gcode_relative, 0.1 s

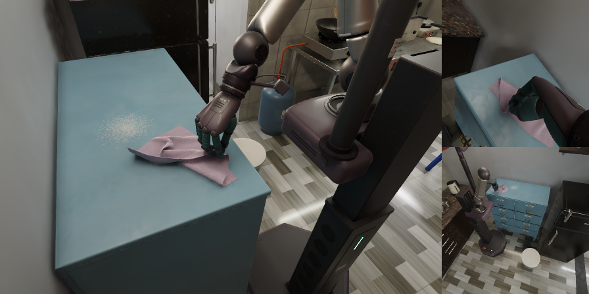R 51 413 1152, 0 0 -100, -42 91 0, 0, tips 14 39 125, 21 51 126, 3 50 126, -13 47 122, -28 49 109. Camera -372 610 1575, 68 -32 -66, -41 -91 2

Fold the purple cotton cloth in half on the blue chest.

G91 G1 X-0.1 Y-0.2 Z-0.6
